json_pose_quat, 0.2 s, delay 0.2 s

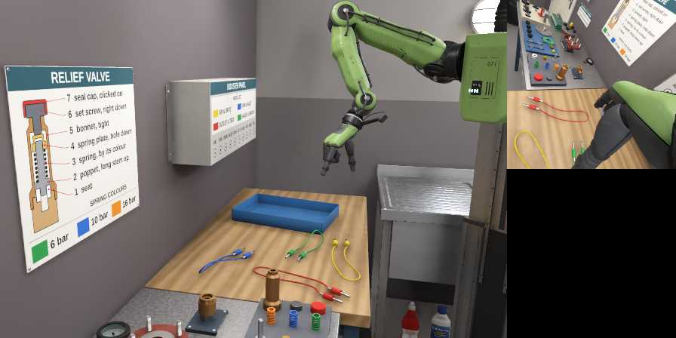R 411 -251 305, 0 0 -100, 100 0 0, 72, tips 15 -12 123, 15 106 124, 6 44 75, -10 40 66. Base. Camera 1314 737 599, -51 -83 -22, -85 52 1
{"arm": {"position": [0.411, -0.251, 0.305], "rotation": [0.001, -0.707, -0.707, 0.001], "gripper": 0.072, "thumb": [0.015, -0.012, 0.123], "index": [0.015, 0.106, 0.124], "middle": [0.006, 0.044, 0.075], "ring": [-0.010, 0.040, 0.066]}, "base": [0.000, 0.000, 0.000]}

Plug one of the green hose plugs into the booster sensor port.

{"arm": {"position": [0.409, -0.252, 0.306], "rotation": [0.001, -0.707, -0.707, 0.000], "index": [0.016, 0.106, 0.124], "middle": [0.006, 0.043, 0.075], "ring": [-0.010, 0.040, 0.067]}, "base": [0.000, 0.000, -0.030]}
